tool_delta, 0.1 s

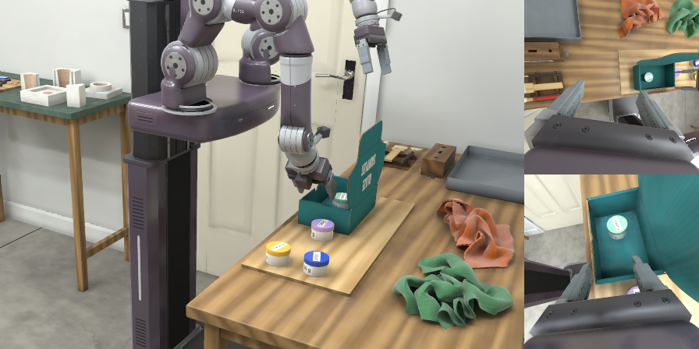R 161 556 1446, 31 75 58, 89 -2 -45, 72. L 346 316 1806, 23 90 -36, -65 -13 -75, 94. Base. Camera 660, 2 34 94, 100 -4 0

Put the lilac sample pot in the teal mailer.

R461512476501497501503 L500500500500500500500 B500500500
